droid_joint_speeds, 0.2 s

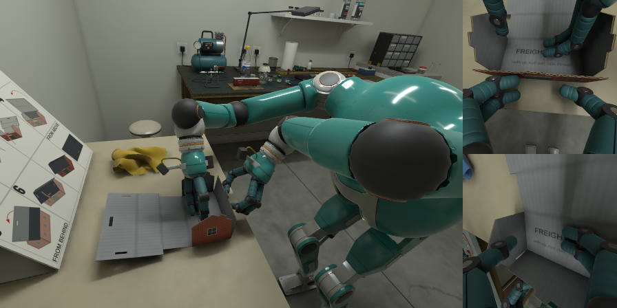R joints 91 37 -36 80 84 -86 141, 588 15 834, -1 56 -83, 3 -83 -56, 63, tips 0 -42 142, 12 39 142, -12 38 142. L joints 131 35 -96 117 -122 91 25, 506 -10 832, 66 10 -75, 3 -99 -11, 52, tips 0 35 132, 12 -34 133, -12 -34 134. Torso joints 343. Base. Camera 672 379 1245, -32 -78 -54, -94 32 9

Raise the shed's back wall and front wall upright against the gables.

[0.00, 0.00, 0.00, 0.01, 0.00, 0.00, 0.00, 0.46, 0.000, 0.000, 0.000, 0.000, 0.006, 0.002, 0.000, 0.006, 0.001, 0.01, -0.02, 0.02, 0.09, 0.02, 0.07, 0.08, 0.58, 0.000, 0.000, 0.000, 0.000, 0.006, 0.004, 0.000, 0.000, 0.000, 0.000, 0.000, 0.000, 0.00]
